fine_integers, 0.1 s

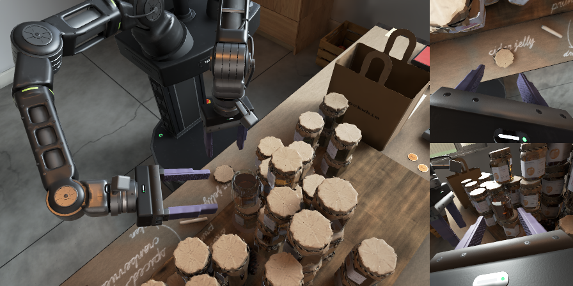R 553 -417 175, 50 81 -29, 85 -53 0, 70. L 459 -279 103, -3 -10 -99, -43 -90 10, 72. Camera 822 -588 752, -48 37 -80, 68 72 -8
55294,-41714,17531,-18768,-10390,-13832,7000,45912,-27911,10338,29663,-6672,-126,7200

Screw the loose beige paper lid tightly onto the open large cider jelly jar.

55282,-41692,17553,-18763,-10395,-13829,7000,46284,-29354,8641,29963,-8176,807,7200
